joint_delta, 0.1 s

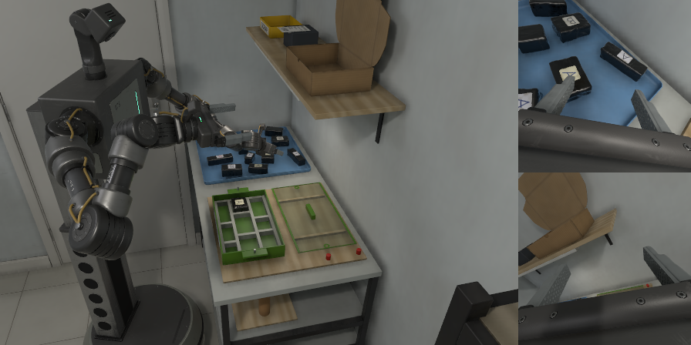R joints 73 55 -33 141 -62 -34 -41, 536 -200 1435, 84 53 -7, 50 -82 -27, 110. L joints 25 44 -55 87 38 -81 -111, 559 534 926, 41 70 -59, 86 -51 0, 86. Torso joints 892. Base. Camera 719 -1170 1919, -11 83 -55, 99 13 0

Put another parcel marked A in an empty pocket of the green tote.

R499500500500501500499500 L546467475389537416554500 B500500500
